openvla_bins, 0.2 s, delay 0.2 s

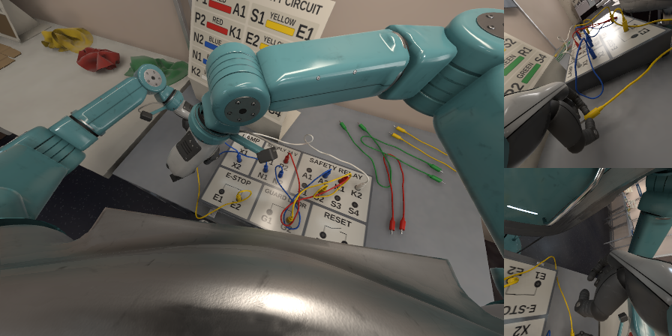R -116 -6 376, -10 11 99, -84 52 -14, 11, tips 17 29 106, 18 66 108, 7 44 74. L -180 -109 606, -5 55 84, -100 -7 -1, 1, tips 18 -35 106, 18 -57 108, 7 -44 67. Base. Camera 1354, 0 -44 -90

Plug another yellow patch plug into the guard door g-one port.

118 121 126 138 122 122 29 128 128 128 128 128 128 128 128 128 124 136 107 101 118 133 0 128 128 128 128 128 128 128 127 127 128 128 128
